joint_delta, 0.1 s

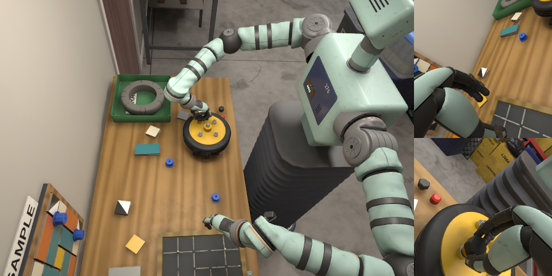R joints 71 27 -76 62 152 -127 -88, 428 -113 1008, 0 0 -100, -100 -2 0, 22, tips 12 23 104, 20 58 105, 5 57 105. L joints 9 89 -18 113 106 -53 3, 400 377 1102, -1 0 -100, -83 56 1, 47, tips 13 -9 105, 20 -69 106, 6 -69 105. Torso joints 409. Base. Camera 522 587 1898, -11 -55 -83, -99 6 9

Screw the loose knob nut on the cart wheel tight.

R469572524561467683612485t502513496i499494498m500494499 L497503503502502502500501t500500500i500500500m500501500 T499 B500500500
